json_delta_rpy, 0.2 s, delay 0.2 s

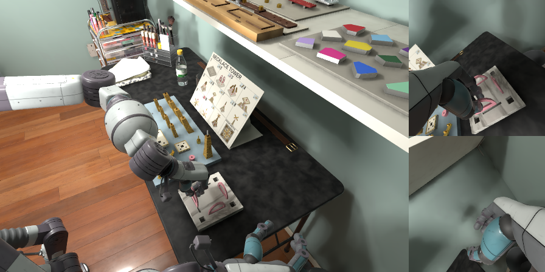R 648 -642 996, 90 30 -31, 32 -95 0, 45, tips 21 26 153, 30 91 154, 6 91 154. L 622 -335 838, 1 8 -100, -98 20 1, 0, tips 21 -47 153, 34 -67 154, 9 -68 154. Base. Camera 372 -719 1540, 44 57 -70, 78 -63 -2

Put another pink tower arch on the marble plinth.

{"left": {"position": {"x": 0.0, "y": 0.2, "z": -0.9}}}
